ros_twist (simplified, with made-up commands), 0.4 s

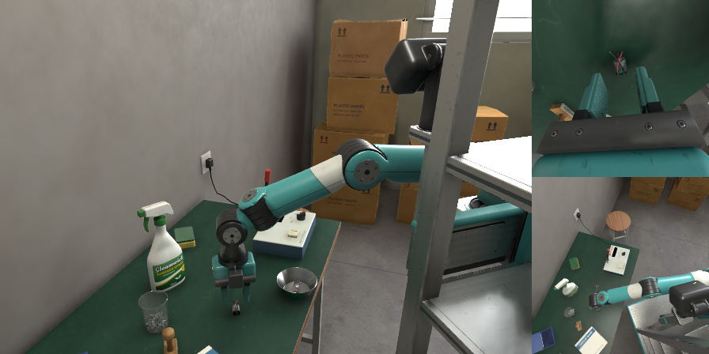R 348 520 742, 0 0 -100, -11 -99 0, 40. Camera -369 656 1355, 88 -27 -39, -29 -96 -1

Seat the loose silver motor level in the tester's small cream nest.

twist: {linear: {x: -0.001, y: 0.001, z: -0.078}, angular: {x: -0.01, y: -0.02, z: -0.04}}
gripper: {position: 0.034}
